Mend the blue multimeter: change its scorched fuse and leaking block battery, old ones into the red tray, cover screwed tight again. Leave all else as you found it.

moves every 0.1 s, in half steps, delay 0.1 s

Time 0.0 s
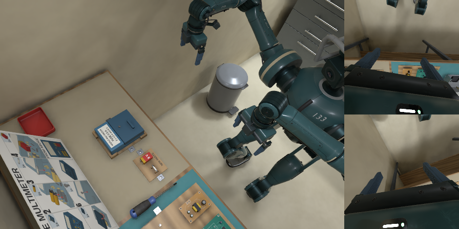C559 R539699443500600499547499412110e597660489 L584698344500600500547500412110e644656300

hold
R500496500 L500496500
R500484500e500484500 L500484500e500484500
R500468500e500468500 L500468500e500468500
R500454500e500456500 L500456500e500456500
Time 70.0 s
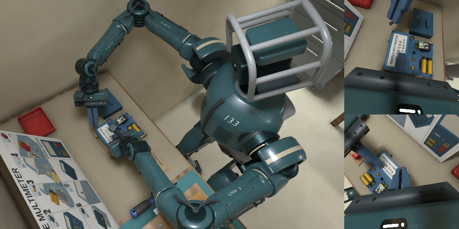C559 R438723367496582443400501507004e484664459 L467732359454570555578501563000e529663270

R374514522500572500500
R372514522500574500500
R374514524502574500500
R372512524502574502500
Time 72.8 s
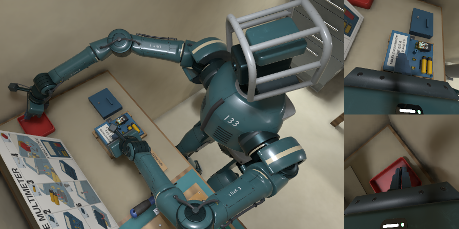C559 R377738378445582484473501596004e471673422 L467732359454570555578501563000e529663270

R498528498
R498516500
R498510500502500500511
R500510500502500498500
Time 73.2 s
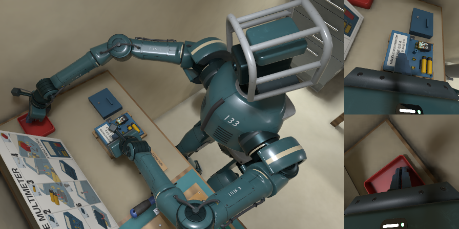C559 R376741378444581484473500596005e470675421 L467732359454570555578501563000e529663270

hold
hold
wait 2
R500482502
R502456502
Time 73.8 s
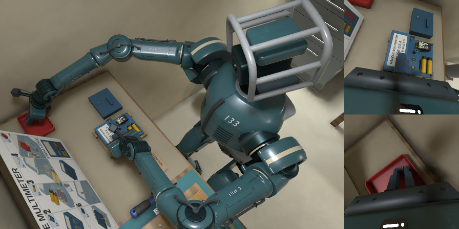C559 R377741377445582485473500596015e470675421 L467732359454570555578501563000e529663270

R508430501
R524430500500496498504
R557450501501492494500
R589476502503488491503e523460581
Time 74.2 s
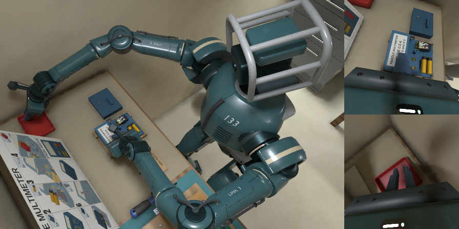C559 R380728378445582484472500596019e472664429 L467732359454570555578501563000e529663270

R612488503503486491500e528468589
R616492502503484491503e531472580
R618496504502484489500e532484574
R618498504502484489503e531500570
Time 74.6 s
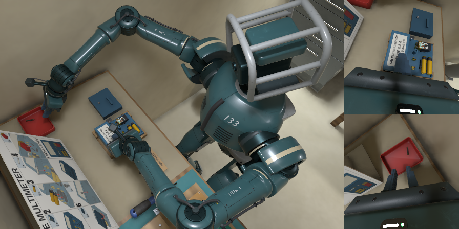C559 R406725379453586480461500592025e478659446 L467732359454570556578501563000e529663270

R618498506504484489500
R618496506505484491503
R620496503505484491500
R618498504504484489503
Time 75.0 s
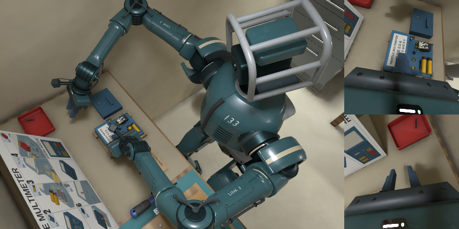C559 R431724380460589478451500587031e485659458 L467732359454570555578501563000e529663270

R618498506504484489500
R618498506507484491503e525498530
R620496505507484491500e525496528
R614496506507484491500e522498525
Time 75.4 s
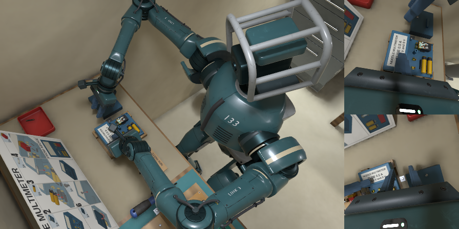C559 R453724381466591477443499582037e491659466 L467732359454570555578501563000e529663270

R596498505505488491500
R574498505503490493500
R547500503503494495500
R529502502501496496503
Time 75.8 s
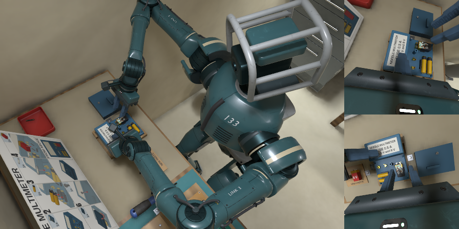C559 R472723382472593478436500577037e494660469 L467732359454570555578501563000e529663270

hold
R502502500
hold
hold
hold
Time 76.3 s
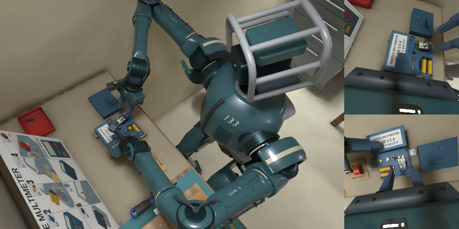C559 R473723382474594477435500576040e494660469 L467732359454570555578501563000e529663270

R493518497
R489536494502500500497
R484548490
R484550490
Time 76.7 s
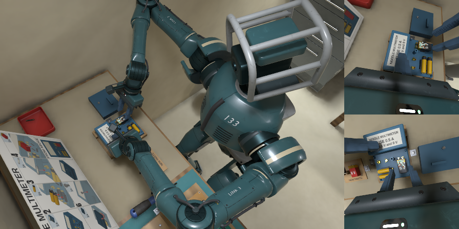C559 R472729381474594478435500576037e491661466 L467732359454570555578501563000e529663270

R487540492
R491526495e491516493
R493516497
R496510499
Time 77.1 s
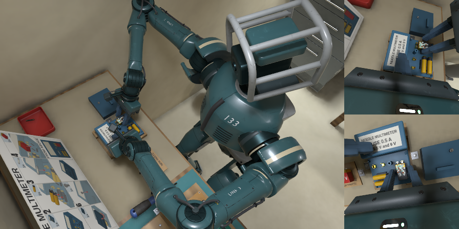C559 R470736380474594478435500576037e489664464 L467732359454570555578501563000e529663270

hold
hold
R500502500500500500462
hold
hold
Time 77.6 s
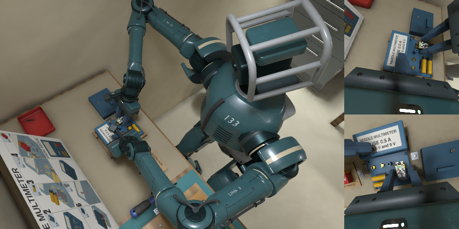C559 R470736379474594478435500576033e489664464 L467732359454570555578501563000e529663270

hold
R498500500
hold
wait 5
R496498501
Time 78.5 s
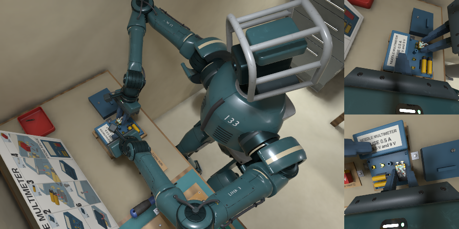C559 R470736379474594478435500576025e489664464 L467732359454570555578501563000e529663270

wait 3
L502518498
hold
R498498500
R498490500
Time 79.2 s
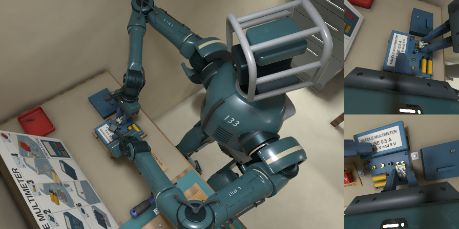C559 R470735379474594478435500576025e489664464 L467732359454569556578501563000e529663270

R498474500 L502510498
R498460500 L502500498
R496442499 L503478495497498496500
R488436498500502500500 L506456487497492494510
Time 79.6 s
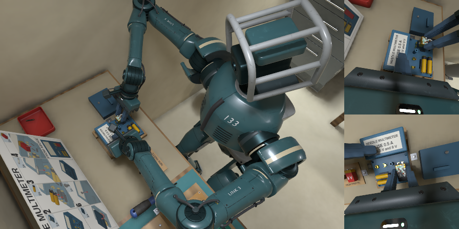C559 R469727379474594478435500576025e490662466 L467730358455571554577500563000e529661270

R457452497500506500500 L519456456490472489509
R420478494500510500500e489486483 L535472426483452480514e530438485
R394500495498512500500e480490473 L545486402480436473500e534436486
R383508492498514502500e474494466 L554492390481426467512e534442486
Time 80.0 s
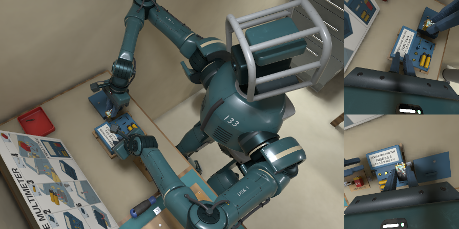C559 R455721378473594479440500580025e488659462 L474724345452581533555499584015e535650267

R381512492498516502500e469498458 L559494387484424464500e536452484
R379512493501516504500e468500452 L563496387488424461509e538462482
R378514495501514504500e467502446 L565494388494424460500e540472473
R377512493498514502500e467506443 L568492390500424460508e545482467
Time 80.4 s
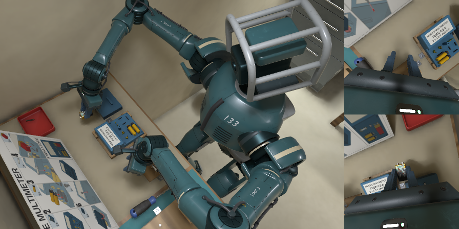C559 R430723377470594482449500586025e482659453 L486722322466594502504499600032e543642262

R377512493498516502500e466510437 L568492394506424459500e550492458
R377512493498516502500e466516428 L567494398510426460505e553502453
R379514493501514504500 L556494418511438468500
R382512494501514504500 L543494439510452476500
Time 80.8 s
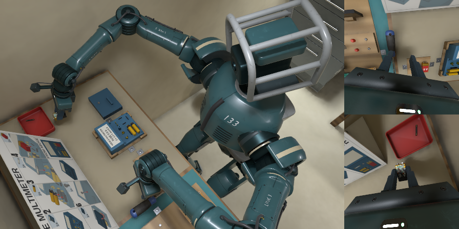C559 R405725375467593485458500591025e475662438 L499720302492600497454499589045e554641253

R402512495501512504500 L528496461508470485500
R424508496500510502500 L515498477505482491500
R451506498500506502500 L507500491
R472504500500504502500
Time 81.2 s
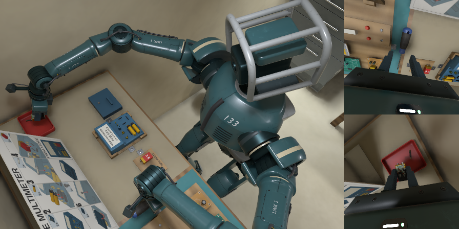C559 R388727374466593487465500594025e471668422 L503720296500600500441499581045e558642250

R488504500 L500500500
hold
hold
hold
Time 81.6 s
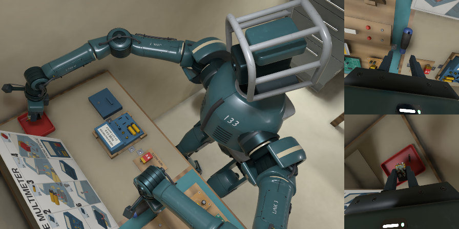C559 R387727374465593487466500594025e471669420 L503720296500600500441500581045e558642250

hold
R500518500
R500538502
R500554502
R498554502
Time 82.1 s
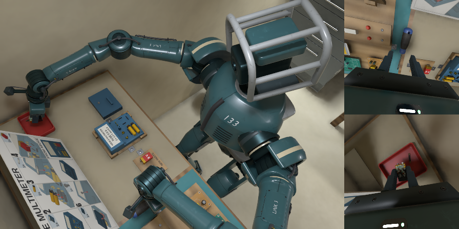C559 R387735375465593487465500594025e470672420 L503720296500600500441500581045e558642250

R500542500
R500526500
R502514500
R500508500500500500515
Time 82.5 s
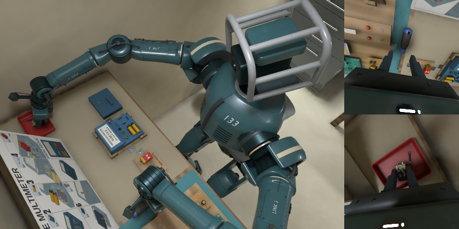C559 R387740374465593487465500594025e470675419 L503720296500600500441500581045e558642250

hold
hold
hold
hold
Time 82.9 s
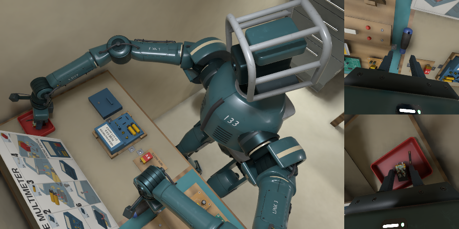C559 R387741374465593487465500594040e470676419 L503720296500600500441500581045e558642250

hold
hold
hold
R502500502
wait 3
R500474498
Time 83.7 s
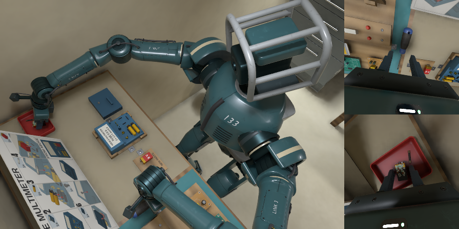C559 R387741375465593487465500594040e470675419 L503720296500600500441500581045e558642250

R502446498
R514424496498494502500
R531428493498486502500
R563450486498472502500
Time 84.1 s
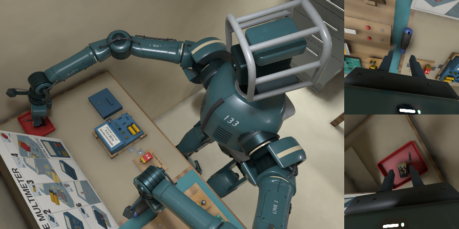C559 R390727374464592485461500592040e471668425 L503720296500600500441500581045e558642250

R594474477498458502500e521466582
R615488474497448505500
R629492471495442505500
R637494468494440503500
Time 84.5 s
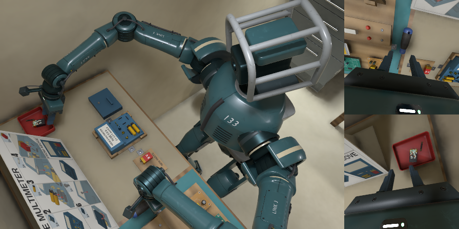C559 R412724369469591472432499574040e476663443 L503720296500600500441500581045e558642250

R641492468494438503500
R639492470494440503500
R639492470492440501500e523502541
R639492470492438501500
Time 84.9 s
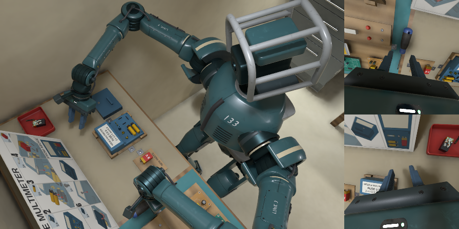C559 R441722363482589458408499539040e482664455 L503720296500600500441500581045e558643250

R641492470492438501500
R639496468494438499500
R636500464494438499493
R625506458493440497500e487502482
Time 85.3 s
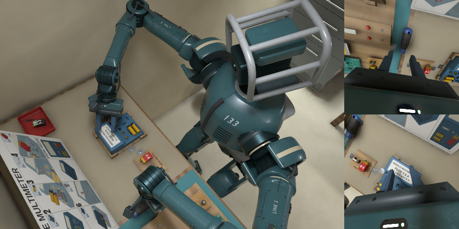C559 R469721356501587450400499496035e484665457 L503720296500600500441500581045e558642250

R617512449491440497491e476502461
R604518441491442497500
R599524434491442495495
R581526439493448495500
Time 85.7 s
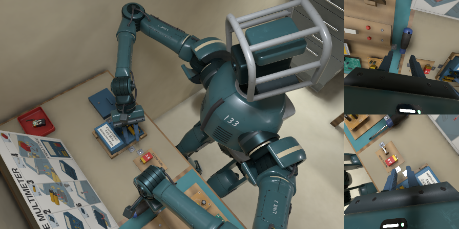C559 R492725344524584451411500455021e477667446 L503720296500600500441500581045e558642250

R561520450495460497500
R541514467496474499500
R525508482498484498500
R511504492
